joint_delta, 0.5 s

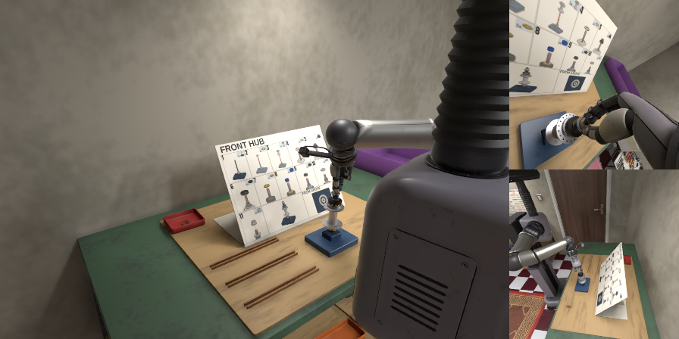R joints 142 89 36 129 -127 -99 106, 393 -361 183, 1 0 -100, 37 -93 1, 8, tips 10 28 104, 21 48 106, 6 50 106, -8 36 47. Torso joints 844. Base. Camera -14 341 549, 67 -65 -37, -70 -72 -1

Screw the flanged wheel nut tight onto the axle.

R500496500498506500493505t500497500i500503500m500503500r500500500 B500500500
